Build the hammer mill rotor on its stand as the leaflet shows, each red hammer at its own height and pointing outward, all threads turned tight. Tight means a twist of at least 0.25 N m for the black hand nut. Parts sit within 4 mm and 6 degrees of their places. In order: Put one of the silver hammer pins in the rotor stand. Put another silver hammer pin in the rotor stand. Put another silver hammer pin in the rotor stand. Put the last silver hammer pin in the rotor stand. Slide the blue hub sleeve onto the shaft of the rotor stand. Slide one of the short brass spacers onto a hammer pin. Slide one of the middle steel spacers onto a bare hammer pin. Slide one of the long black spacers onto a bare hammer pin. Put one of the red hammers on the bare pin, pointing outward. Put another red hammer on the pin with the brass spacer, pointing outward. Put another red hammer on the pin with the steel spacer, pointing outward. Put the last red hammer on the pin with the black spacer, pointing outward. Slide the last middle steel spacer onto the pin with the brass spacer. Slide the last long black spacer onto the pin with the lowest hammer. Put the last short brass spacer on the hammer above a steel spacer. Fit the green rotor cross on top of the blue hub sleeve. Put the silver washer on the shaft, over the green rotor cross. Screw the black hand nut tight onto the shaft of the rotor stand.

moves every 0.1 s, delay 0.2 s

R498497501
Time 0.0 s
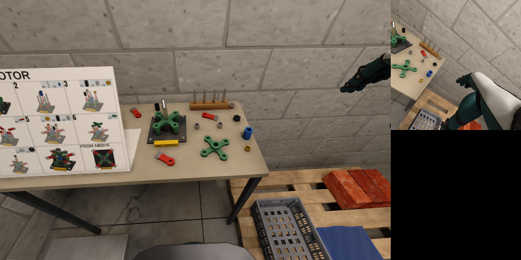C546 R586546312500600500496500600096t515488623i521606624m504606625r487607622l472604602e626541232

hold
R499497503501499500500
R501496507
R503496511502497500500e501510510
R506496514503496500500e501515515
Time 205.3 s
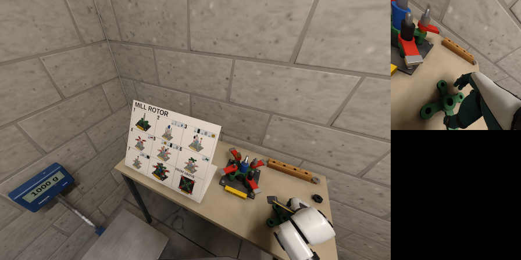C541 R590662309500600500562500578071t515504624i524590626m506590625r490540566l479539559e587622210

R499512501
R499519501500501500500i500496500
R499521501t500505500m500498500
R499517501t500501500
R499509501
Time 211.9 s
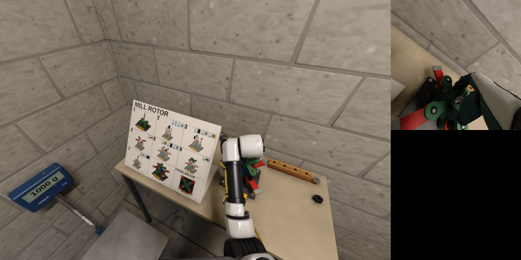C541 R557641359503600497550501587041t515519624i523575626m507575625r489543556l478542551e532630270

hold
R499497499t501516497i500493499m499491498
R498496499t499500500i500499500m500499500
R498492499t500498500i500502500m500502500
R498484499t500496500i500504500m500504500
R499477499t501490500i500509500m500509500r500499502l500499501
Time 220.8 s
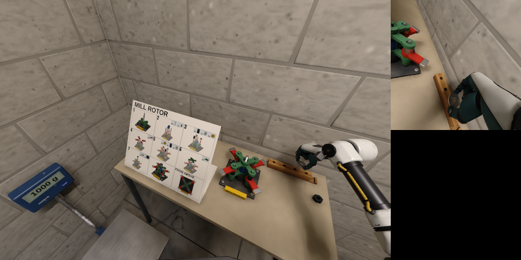C541 R616640357501600499480501598016t514524624i515567625m507544567r490541560l478540554e609603256

R445479503500495500500
R444480503500496500500
R444481503500496500500
R444483503500496500500
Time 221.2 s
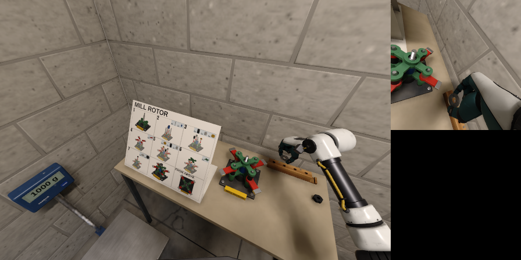C541 R595632358501600500474501596016t514525625i515567626m507545565r490542558l478541553e600611261

R444488501500495500500
R444493500499495500500t501506498r500500499
R451498498499495500500t501504499i501495499m500500501r501500500l501500501
R462501498m500499502r500500501l501499501
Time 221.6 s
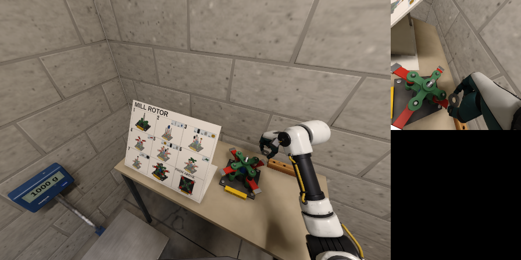C541 R575626360501600500469500595016t514525625i515567626m507545565r490542558l478541552e580621271

R477503497500498500500t500504499r500500502l501499502
R490501498m500499502
hold
hold
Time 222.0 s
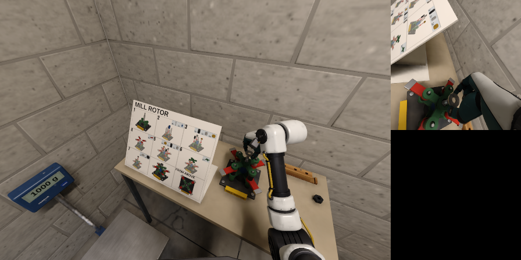C541 R557626359501600499464501593016t515525624i515568626m507544566r490542559l479541554e562626276

hold
hold
R498499500
hold
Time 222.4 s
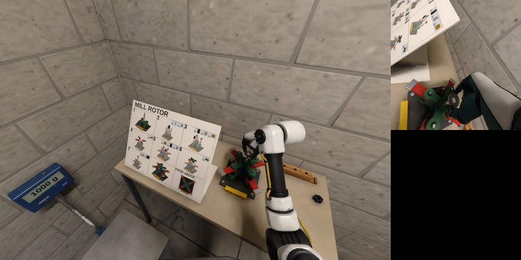C541 R557627359501600499463501593016t514524624i515567626m507543567r490542560l479540554e561626276

R499499500
hold
hold
hold
R499500498502500499500
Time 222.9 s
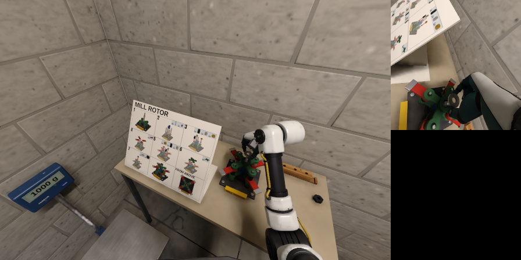C541 R557627359501600499463501593016t514524624i515567626m507543567r490542560l479540554e561626276

R499502497503500498500
R499502497503500498500
R499501498
R499502499501500499500
R499504499
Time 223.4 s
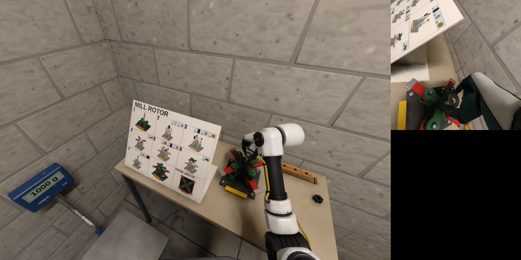C541 R557628359503600502463499593016t514524624i515567626m507543567r490542560l479540554e560627274

hold
R499500499
hold
hold
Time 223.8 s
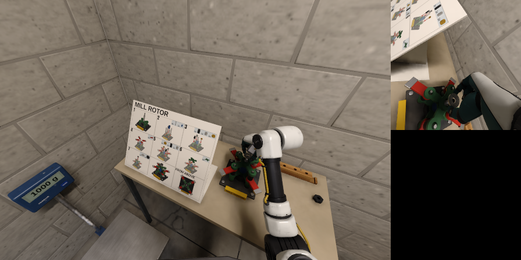C541 R557630359504600503463498593016t514524624i515567626m507543567r490542560l479540554e560628272

R499500499
R499502499500500501500
R499505499
R499508499
R499510499
R498510499
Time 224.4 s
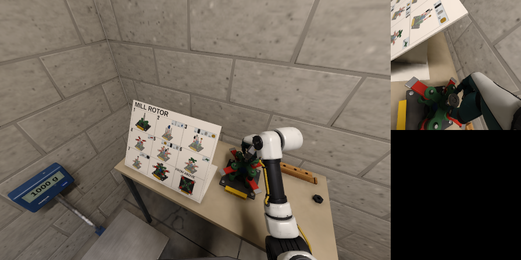C541 R557631359503600503463498593016t514524624i515567626m507543567r490542560l479540554e560628272

R498507499
Rt502504500
hold
R499498499
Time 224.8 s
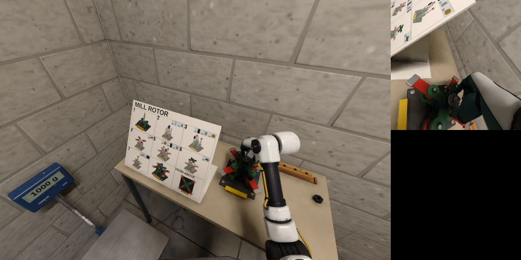C541 R557635359503600503463498593016t514524624i515567626m507543567r490542560l479540554e560630269

hold
R499497499t500502499i500498499
Rt499500500i500499500
R499491499t500498500i500502500
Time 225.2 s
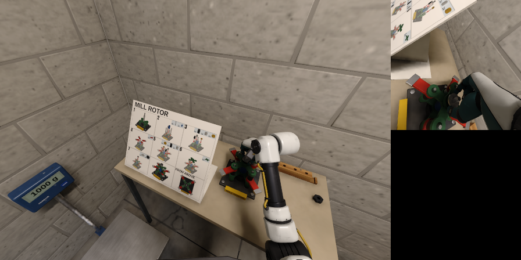C541 R557635359503600503463498593016t515524625i515567626m507543567r490542560l479540554e560630269

R499483499t500496500i500504500
R499478500t500490500i500512500m500500502r500499502l500500501
R499479499t500486500i500516500m500500504r500498503l500499502
R499484499t501489500i500512500m500500505r500499504l500499504
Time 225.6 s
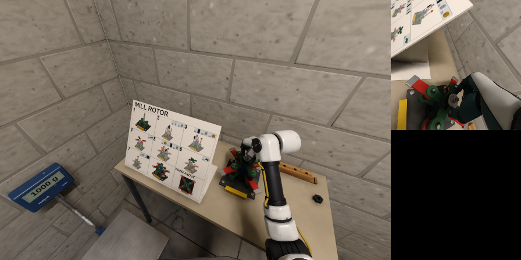C541 R557632359503600503463498593019t515522625i515569626m507543568r490542560l479540554e560629271

R499491499m500500504r500499503l501499503
Rm500500503r500500502l500500502
Rr500500502l500500502
hold
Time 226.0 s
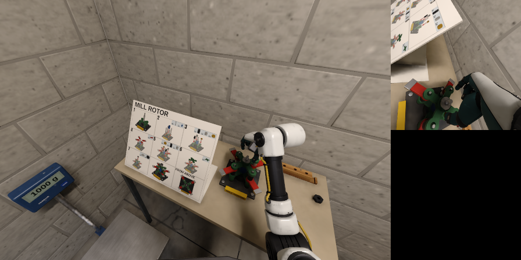C541 R557627359503600503463498593039t515509625i515584626m507543572r490540564l479539558e561627274

hold
Rt499498500i501503500m499500504
Rt499492501i503511501m499502521
Rt500485500i505514501m498523543
Rt500482498i506517498m500555545
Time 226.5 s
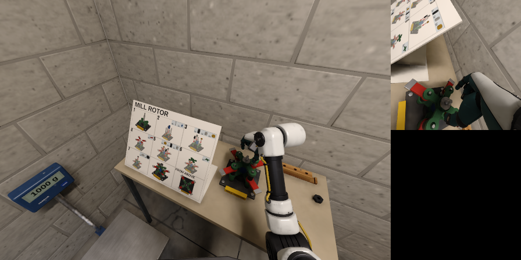C541 R557627359503600503463498593042t515508625i516586626m506543576r490540566l478539560e561627274

Ri506511498m501554530
Rm502537510
Rm501519500
hold
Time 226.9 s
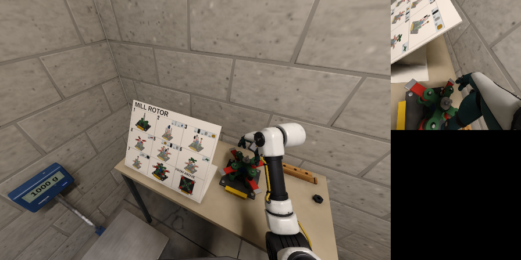C541 R557627359503600503463498593095t515490623i523605625m506594626r490540566l478539560e561627274

hold
R511500499500497500500t500510501i500492501m500495499
R525502499500493500500t500517502i500485501m500488500
R539505496500490500500t500516501i500486501m500488500
